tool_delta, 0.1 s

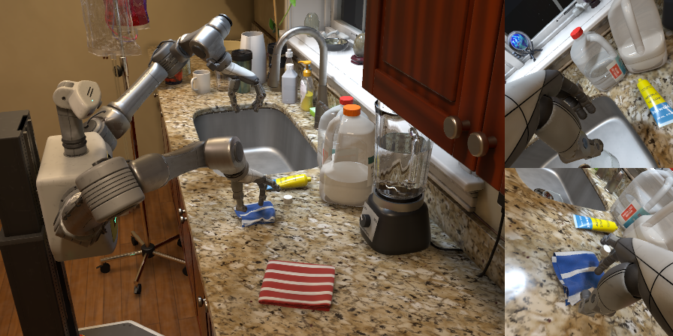R -38 759 1294, -2 100 -3, 57 4 82, 70, tips 18 45 127, 29 155 104, 7 107 135, -19 156 105. L -35 597 1631, 2 100 0, -99 2 -16, 40, tips 14 -23 134, 25 -79 135, 6 -79 135, -11 -79 131. Camera 1730, -1 44 90, 100 3 0

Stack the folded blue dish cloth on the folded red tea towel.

R502506500500500494509t495475507i496477518m500498500r506475519 L500500500500500500501t500500499i499499500m501500500r500501500
